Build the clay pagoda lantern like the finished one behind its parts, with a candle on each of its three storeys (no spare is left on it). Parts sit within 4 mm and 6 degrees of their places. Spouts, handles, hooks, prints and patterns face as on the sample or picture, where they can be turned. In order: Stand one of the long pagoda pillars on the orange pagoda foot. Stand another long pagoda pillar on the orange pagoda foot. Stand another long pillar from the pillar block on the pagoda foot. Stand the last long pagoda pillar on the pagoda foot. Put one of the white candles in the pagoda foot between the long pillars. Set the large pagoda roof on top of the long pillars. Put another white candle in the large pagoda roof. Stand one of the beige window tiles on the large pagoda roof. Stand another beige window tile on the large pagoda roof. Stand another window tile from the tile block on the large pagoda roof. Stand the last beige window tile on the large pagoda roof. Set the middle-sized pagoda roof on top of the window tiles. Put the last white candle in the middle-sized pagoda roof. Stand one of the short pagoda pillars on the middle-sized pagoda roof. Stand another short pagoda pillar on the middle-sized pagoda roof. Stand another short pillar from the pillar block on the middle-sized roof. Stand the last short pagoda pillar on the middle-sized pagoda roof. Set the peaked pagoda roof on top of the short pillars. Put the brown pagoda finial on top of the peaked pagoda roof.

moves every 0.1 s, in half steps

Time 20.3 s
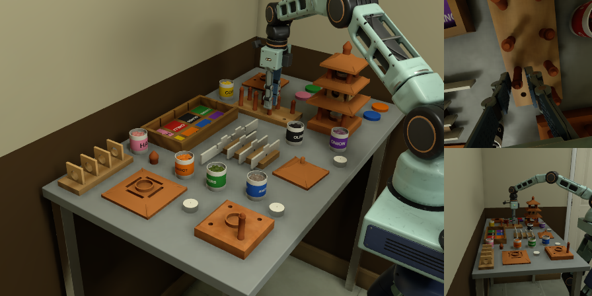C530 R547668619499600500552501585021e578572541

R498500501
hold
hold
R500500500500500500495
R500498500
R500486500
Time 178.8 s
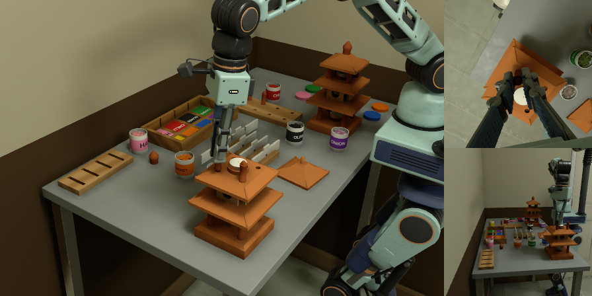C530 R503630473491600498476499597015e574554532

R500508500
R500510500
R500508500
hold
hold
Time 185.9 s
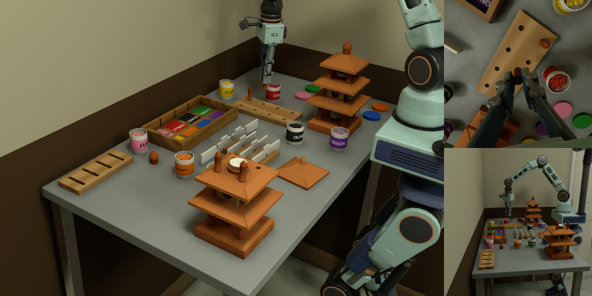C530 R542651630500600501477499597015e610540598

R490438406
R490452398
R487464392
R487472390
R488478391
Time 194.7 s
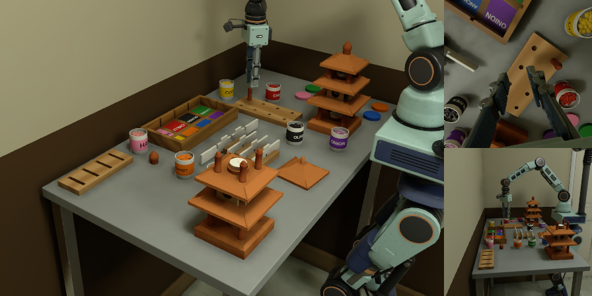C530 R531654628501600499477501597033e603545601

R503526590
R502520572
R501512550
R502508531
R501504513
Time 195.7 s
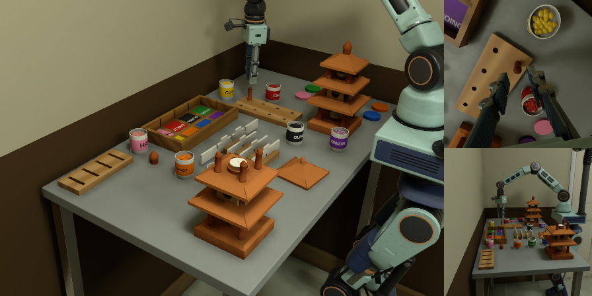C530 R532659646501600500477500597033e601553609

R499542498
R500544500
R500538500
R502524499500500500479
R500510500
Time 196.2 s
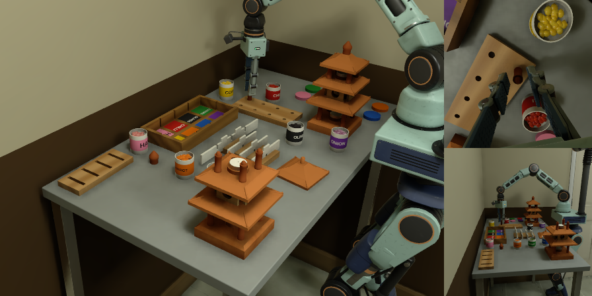C530 R531669646500600500476500597032e599556611

hold
hold
hold
hold
R500500500500500500495
hold
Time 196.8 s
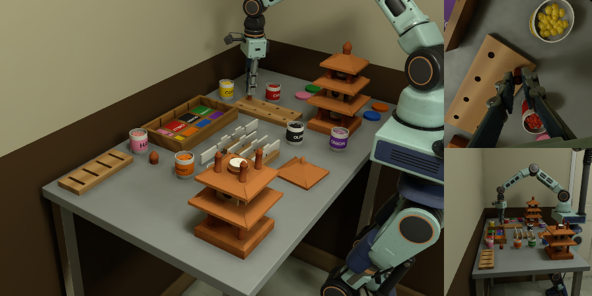C530 R531670646500600500476500597015e599557611

hold
R500484500
R501464497
R499436487
R496416472
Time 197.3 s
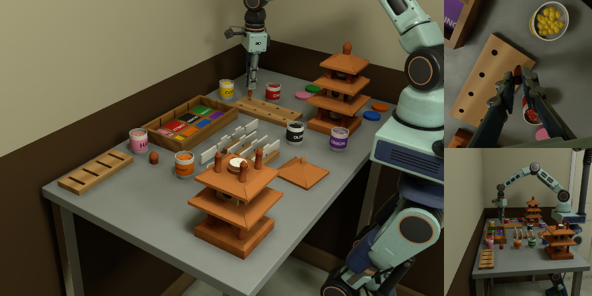C530 R531663645500600500476499597015e601553609

R492412447500496500500
R491422424500492500500e520456459
R489440409499484498500
R490454402497478499500
R489464396497474499500
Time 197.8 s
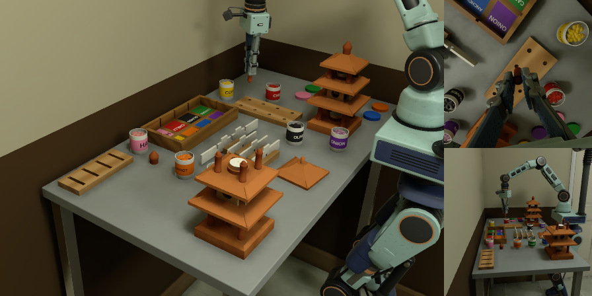C530 R529643624499600501466499594015e606541597

R487470392499470498500
R486478391499470498500
R487482390498470501500
R487482390498470501500
R487482390500472500500
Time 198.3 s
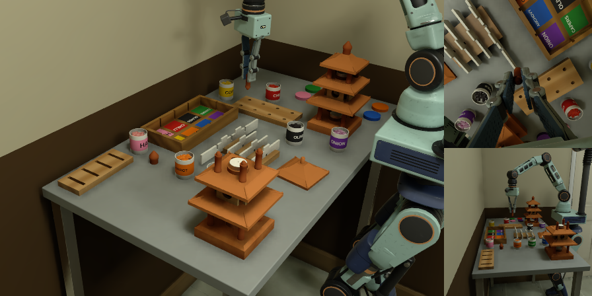C530 R525637595499600501441499581015e606535586

R486484391499472498500
R487484392497470499500
R487484392498470501500
R487482390498470501500
R486482388500470500500e477504481
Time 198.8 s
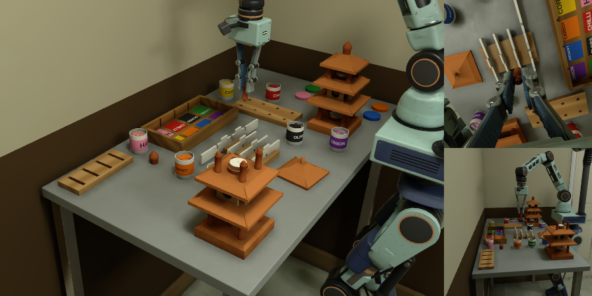C530 R521632564500600500421499561015e603533577

R487484390500470500500
R487484392497472499500
R487482390497472499500
R487482390498470501500
R486484391498470501500
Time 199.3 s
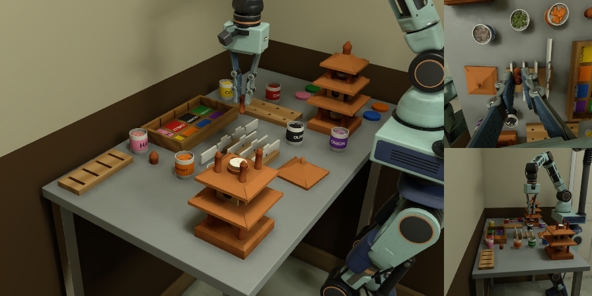C530 R518628534500600500407500537015e594536571

R486484388500470500500
R486486391500470500500
R487484390498472501500
R487484390498472501500
R488486394498478501500
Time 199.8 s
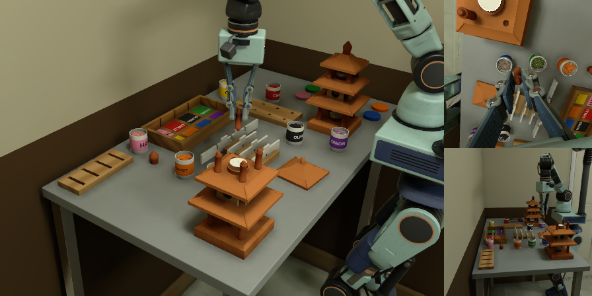C530 R514623504500600500400500510015e582543558

R487492401498486501500
R489508421498492501500
R494524446
R497528474e484518488
R499524494e489510502
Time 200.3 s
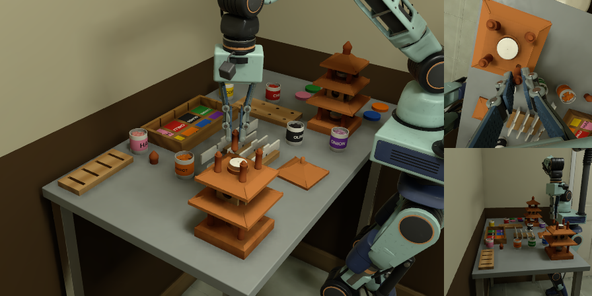C530 R512626486500600500400500503015e574551547

R500514500500500500500e496504505
hold
hold
hold
hold
R501504502501500502500
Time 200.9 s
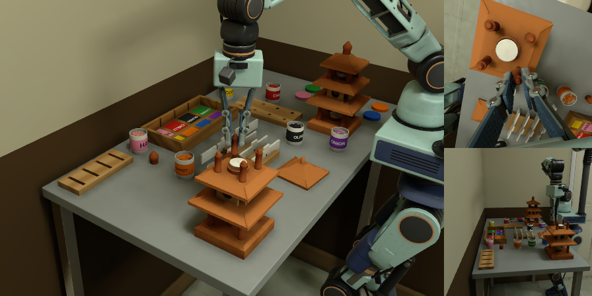C530 R512628486500600500400500503015e573551547

R501508502504500502500
R500510500
R499510498
R500510500
R500508500
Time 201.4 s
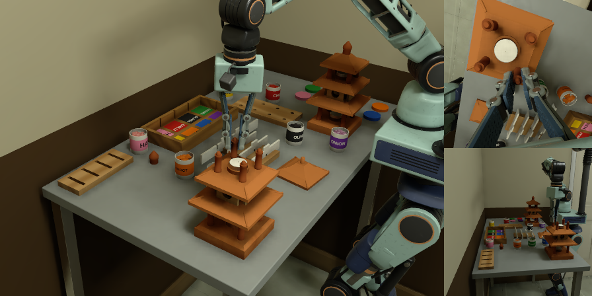C530 R512630486499600501400499503015e573551547

R500508500
R500508500
hold
hold
R500504500500500500515
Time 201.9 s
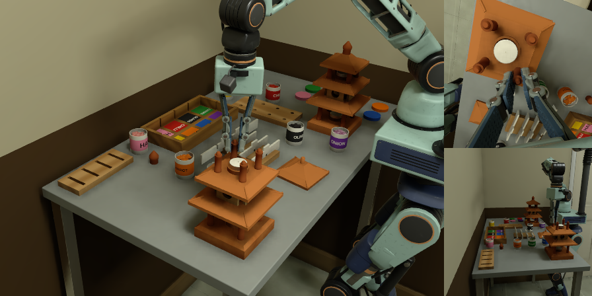C530 R512631486499600501400499503015e573552547

hold
hold
hold
hold
hold
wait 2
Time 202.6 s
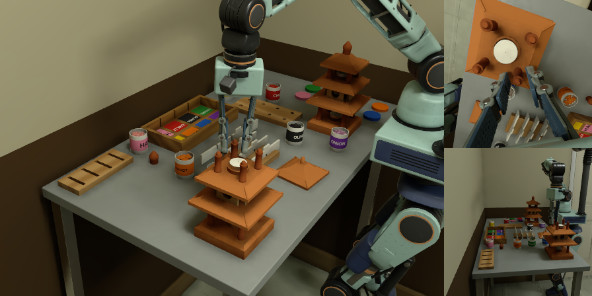C530 R512632486499600501400499503030e573552547

R500484500
R500468500
R501452502
R506444506
R518460520500502500500
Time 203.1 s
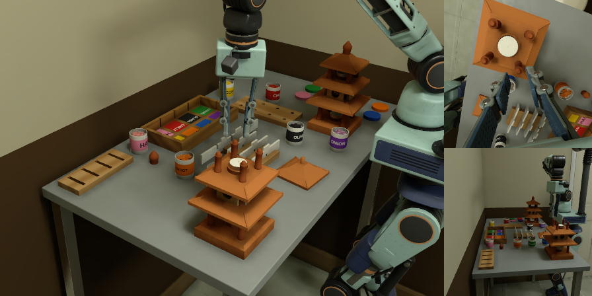C530 R512623486499600501400499503030e575549547

R535488537500508500500
R550516555499516498500
R560534565499522498500
R567544572499526498500
R567546572500528500500
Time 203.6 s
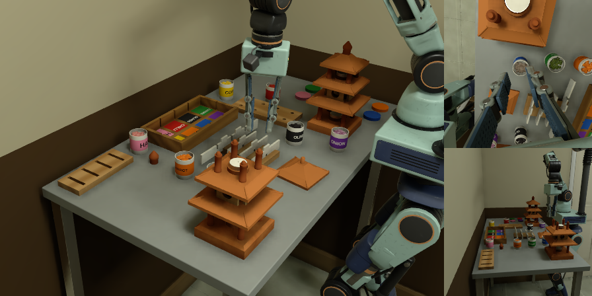C530 R528629503499600500402499521030e590537558

R566544571501528497500e565464529
R568544570501528497500e563468522
R566546571501528497500
R566544571499528498500
R566544571499528498500
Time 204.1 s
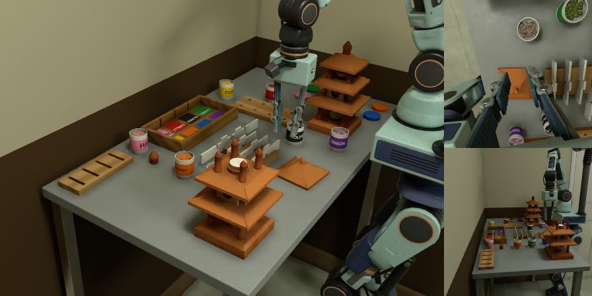C530 R546641522500600500411500546030e609528563

R566544571502528499500
R564550567502528499500
R555552560499524498500
R538556543499518498500
R519556521502512499500
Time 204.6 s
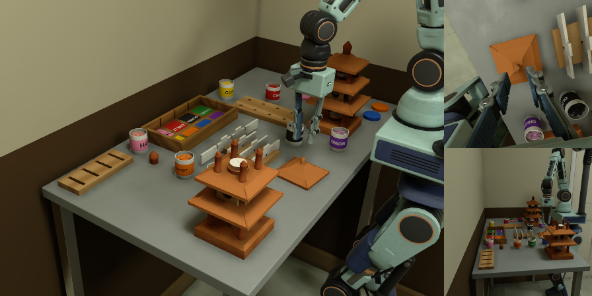C530 R560656537500600499424500564030e619524561

R507546505502506499500
R502528499
R500512500
hold
hold
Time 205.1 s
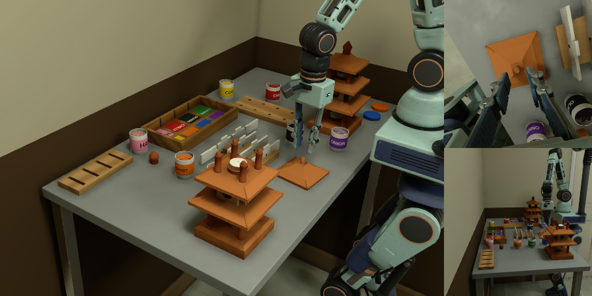C530 R561661538500600500425500566030e613526564

R498510501
R498524501
R500534500
R502536499
R502528499
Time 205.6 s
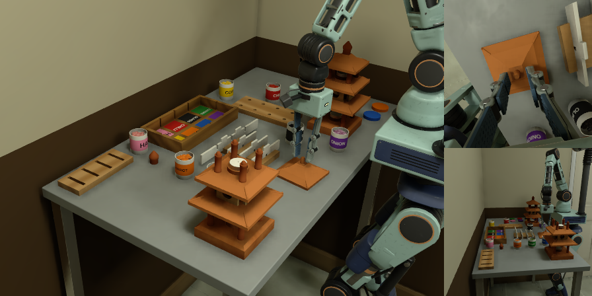C530 R561668538500600500425501566030e607529565

R500518500
R498510501
R498506501501500502478
hold
R502502499
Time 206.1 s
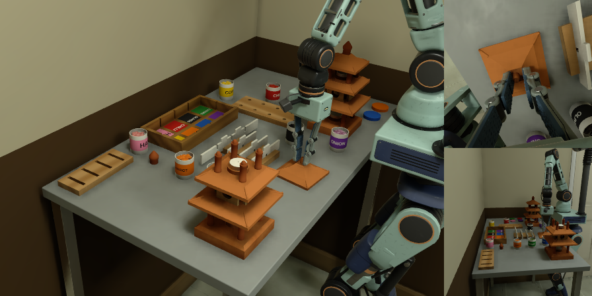C530 R561670537500600500424500566013e604530565

hold
hold
hold
R498502501500500500495
hold
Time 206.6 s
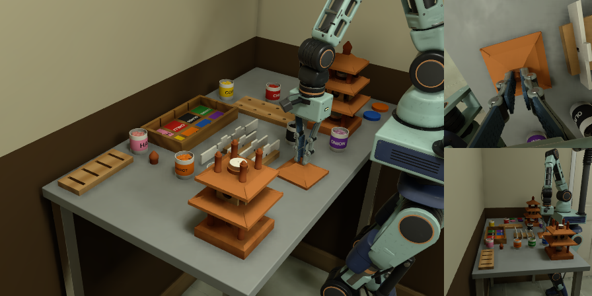C530 R561670537499600500424500566011e604530565

hold
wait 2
R498486501
R497466499
R491434489
R485408478500498500500
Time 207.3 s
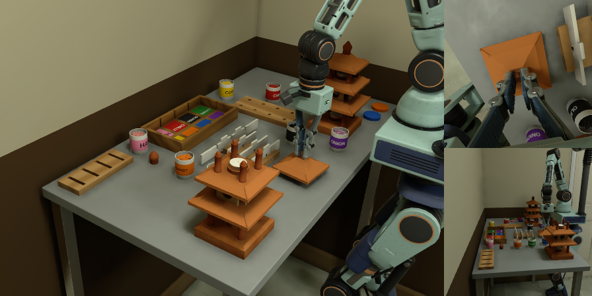C530 R560666537500600500425500566011e611527564

R475398464
R466402453500498500500
R457410442500496500500
R453418437500496500500
R450424432500496500500
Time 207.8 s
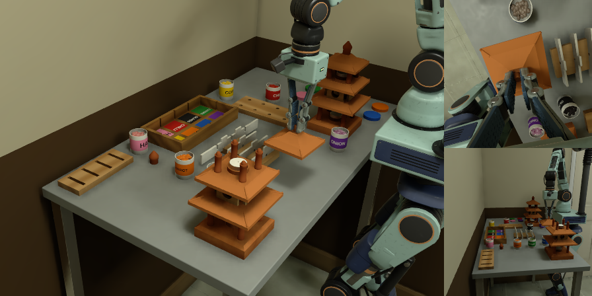C530 R552640525500600501423500564011e617525559

R449430430498496501500
R447436427498496501500e439522507
R444438426498496501500
R443438424498496501500
R442438423498496501500
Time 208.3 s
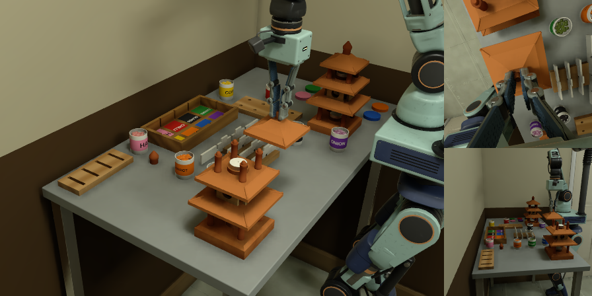C530 R535620504501600501420500561011e600531558

R444440422498496501500
R442440423499496503500
R441442421499494503500
R441448421
R443466424497498502500
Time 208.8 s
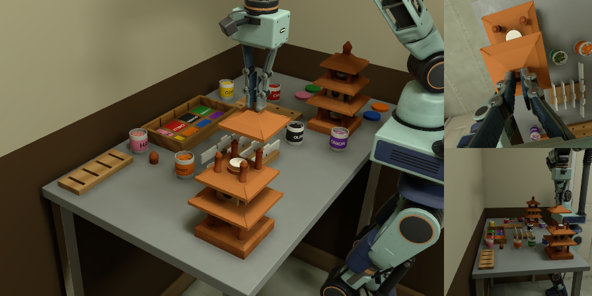C530 R520605483501600501418500557011e581544543

R449488430
R463518452
R480540472
R491538492499500503500
R497526499
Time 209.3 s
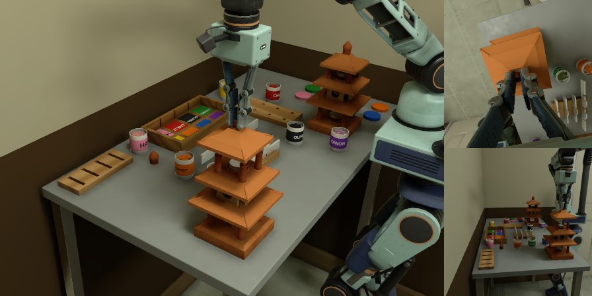C530 R511609471500600500418500557011e574554531

R501510502
hold
R500496500
hold
R501498502
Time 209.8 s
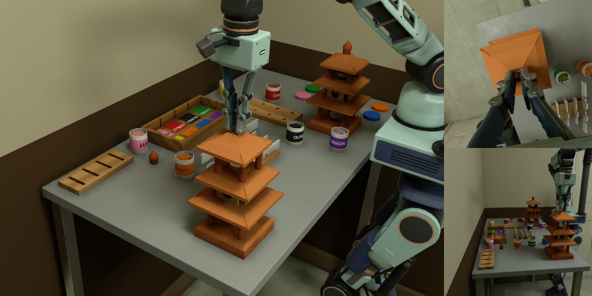C530 R511612471500600500418500557011e574554532

R509502511
R515506519
R513510518
R507512512
R503508505
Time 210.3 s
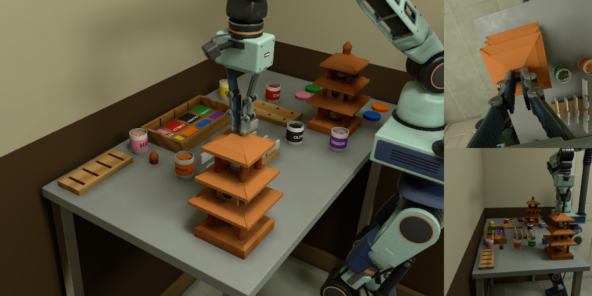C530 R513614475499600500418500557011e576551537

hold
R502496499500502500500
hold
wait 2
R501498502
hold
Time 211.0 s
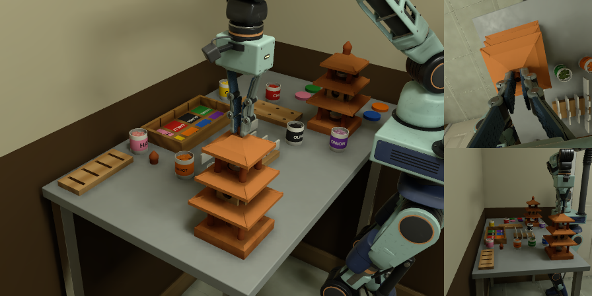C530 R514615475500600500418500558011e576551537

R501502502
R501504502
R501506502
R500506500e493506504
R500506500
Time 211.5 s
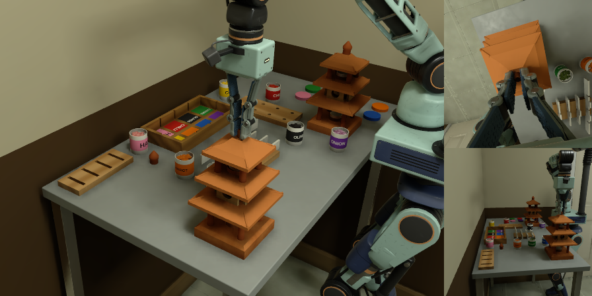C530 R514617475500600500418500557011e575551538

R501506502
hold
hold
hold
R500504500500500500515
hold
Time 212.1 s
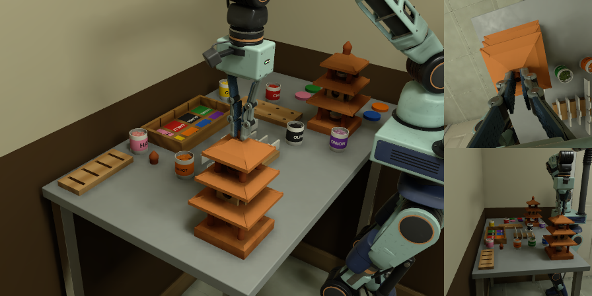C530 R514618475499600500418499557012e575551538

hold
R500500500
hold
hold
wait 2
R500484500
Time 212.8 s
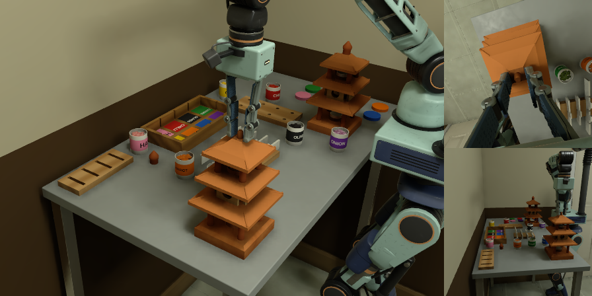C530 R514618475499600500418500557026e575551538

R498468504
R488454516
R474454536500500500516
R458474559498502501500
R444504576497506502500
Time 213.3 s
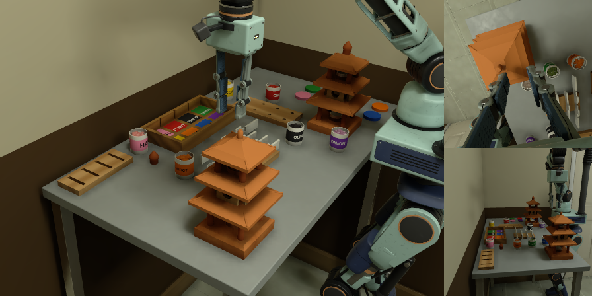C530 R507609485499600499419500558039e575551540

R438526584495510503500
R439538583495512503500
R441546582494512506500
R441548582492512507500
R441548582492512507500e485518555
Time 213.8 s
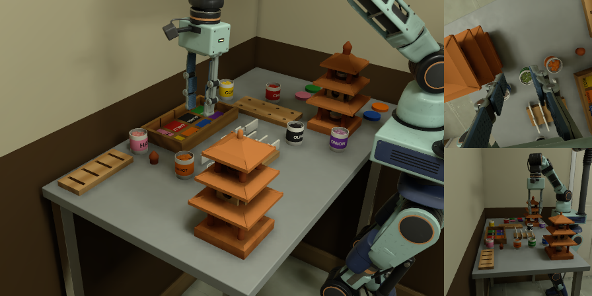C530 R491620508494600493426500567042e572553553

R442546579494512506500e484522548
R440550580495514507500e484524544
R441550582495514507500
R443554581495512507500
R444558576495512507500
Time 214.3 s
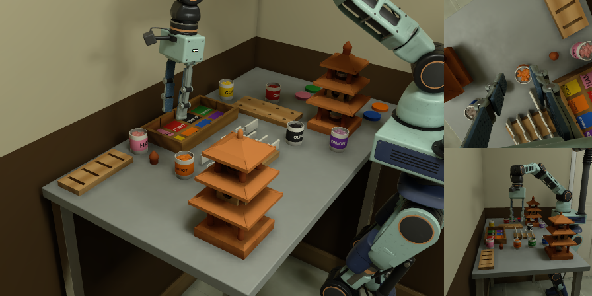C530 R475634529488599489434500575042e567561565

R445566573495514507500
R451572567495514507500
R457582562495512507500
R463584551495512507500
R474580536497510506500
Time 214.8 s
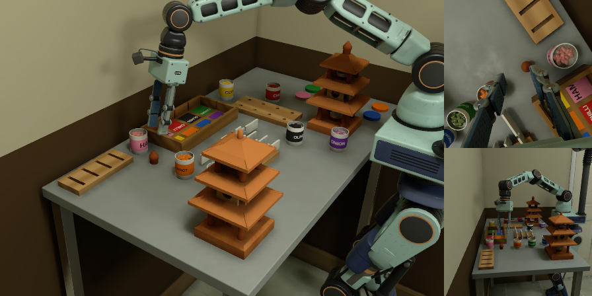C530 R463655546481597486443501582042e561572573

R484570521499506505500
R493550508
R497530502
R500512500
hold
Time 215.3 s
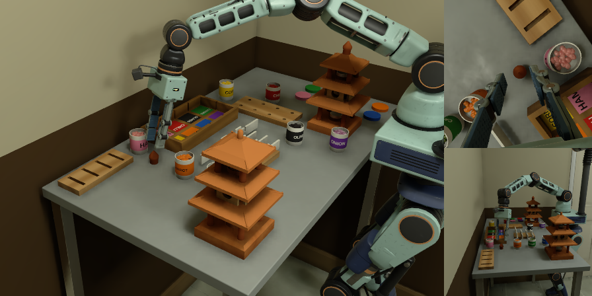C530 R462665548479597486444500583042e560577575

hold
R500500500
R500504500
R499516498
R497530499
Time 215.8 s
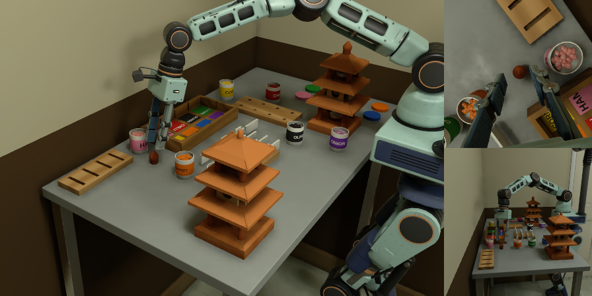C530 R462666548479597486445500583042e560578575

R496544500e495524507
R498550501
R500540500
R500524500
R500512500
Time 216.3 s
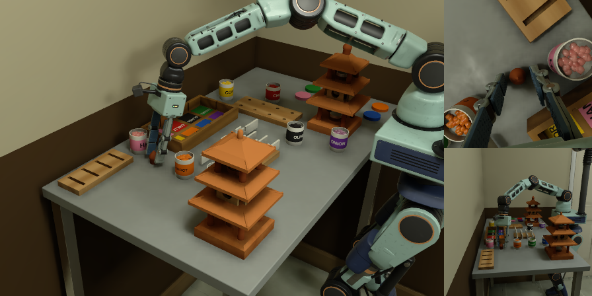C530 R461677548479597486445500583042e558583576

R500508500498500501480
R500504500
R501502502
hold
hold
hold
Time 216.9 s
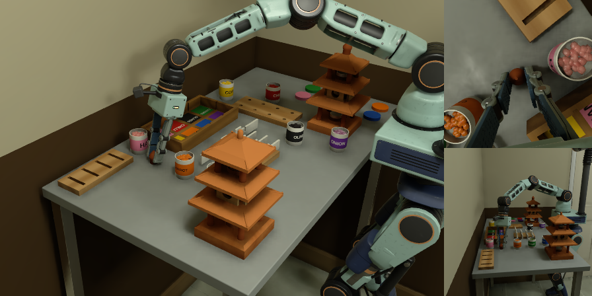C530 R461677548478596485445501583025e558583577

R500502500502500499496
hold
hold
hold
hold
R500486500
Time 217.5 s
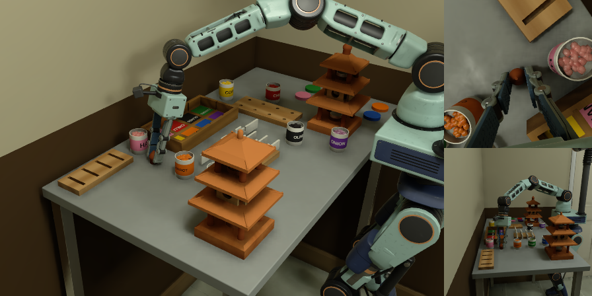C530 R461677548479597486445500583025e557584576

R501468497
R506438490
R512416481
R524406470
R532410456
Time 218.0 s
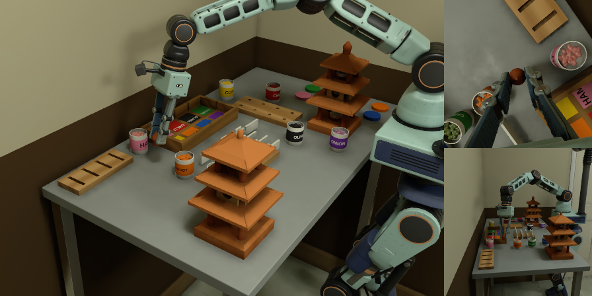C530 R464660544478597486445500583025e562573575

R540416445500500500500
R546420439e534440487
R548426435
R552432433
R553438428
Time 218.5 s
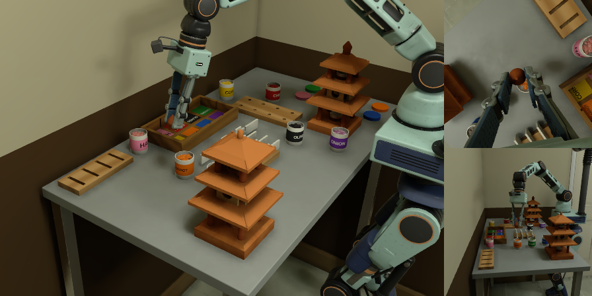C530 R478638525478596486445499583025e571556570

R555442427
R556444424
R555444427
R557444426
R557444426
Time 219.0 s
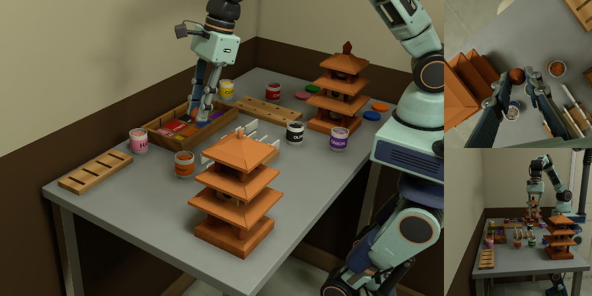C530 R493622505478596486445499583025e581544562

R556444424
R555444427
R556444424e524482473
R557446426
R550454434
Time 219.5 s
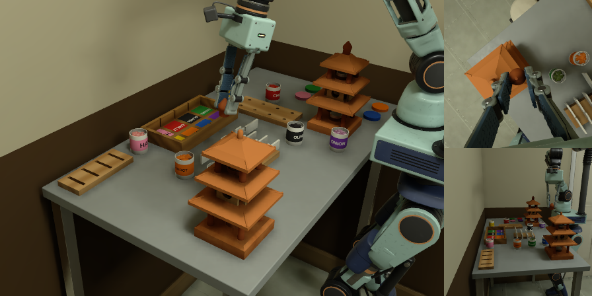C530 R507609487478596486445500584025e589537553

R544462440
R535484452
R522510469
R510522485
R502520496
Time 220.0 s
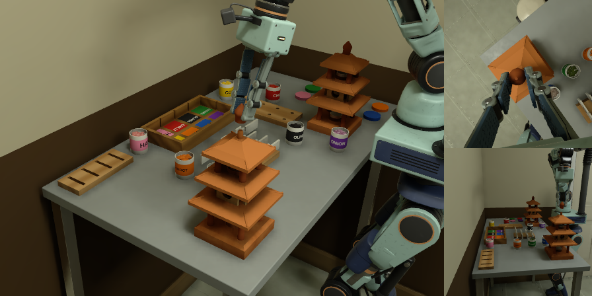C530 R515607476478597486445500583025e591536548

R500512500
hold
hold
hold
R500508500
R500516500
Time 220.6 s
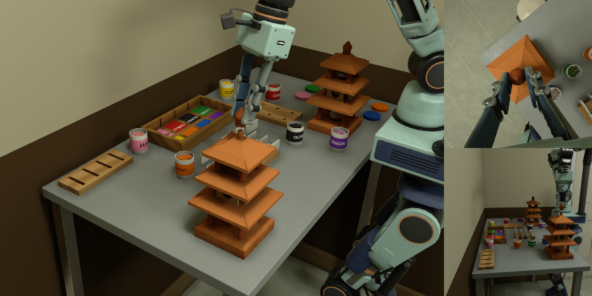C530 R515609476478597486445500583025e591536548

R500518500
R500512500
R500506500
hold
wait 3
R501502502
